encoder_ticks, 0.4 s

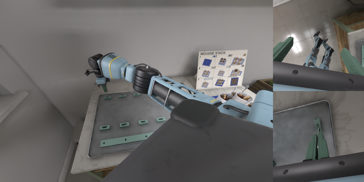R joints 101 11 -73 33 72 -91 -39, 674 -206 95, 0 0 -100, 86 -51 0, 2. L joints 143 74 -86 129 121 -111 90, 303 332 335, -1 0 -100, 49 -87 -1, 110. Torso joints 456. Base. Head -39 42. Camera 148 -53 538, 57 -47 -67, -64 -77 0
3201,2175,1219,2428,2870,1016,1605,2,3680,2895,1067,3517,3427,782,3077,110,456,0,0,2048,1599,2526

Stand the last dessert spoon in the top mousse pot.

3228,2254,1198,2567,2915,970,1666,0,3680,2894,1066,3518,3427,783,3079,110,456,0,0,2048,1599,2526
